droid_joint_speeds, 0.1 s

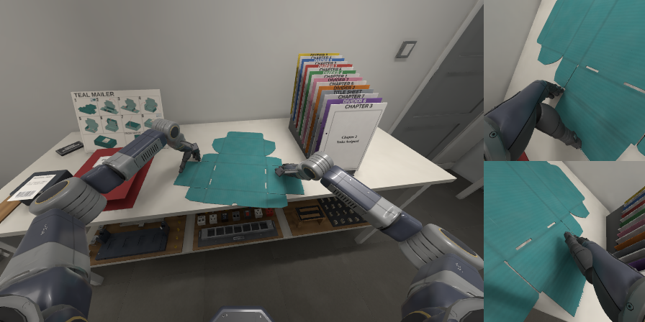R joints 47 65 -81 90 45 -70 34, 574 -199 791, -3 -2 -100, 99 12 -4, 30, tips 55 104 74, 25 143 98, 4 154 100, -18 145 97, -40 123 85. L joints 31 80 -76 53 69 -68 -8, 669 242 825, -11 21 -97, -89 42 19, 96, tips 15 12 123, 21 -106 124, 4 -108 125, -13 -107 122, -28 -104 102. Torso joints 461. Base. Head 0 41. Camera 118 0 1330, 75 0 -66, 0 -100 0

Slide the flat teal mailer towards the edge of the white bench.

[0.07, -0.04, -0.05, 0.21, 0.01, -0.03, -0.03, 0.71, 0.000, 0.000, 0.000, 0.004, 0.003, -0.009, 0.000, 0.000, 0.000, 0.000, 0.000, 0.000, 0.000, 0.000, 0.000, 0.50, -0.06, -0.12, 0.77, -0.15, -0.14, 0.52, 0.00, 0.000, 0.000, 0.000, 0.000, 0.000, 0.000, 0.000, 0.000, 0.000, 0.000, 0.000, 0.000, 0.000, 0.000, 0.000, -0.003, 0.000, 0.000, 0.00, 0.00, 0.00]
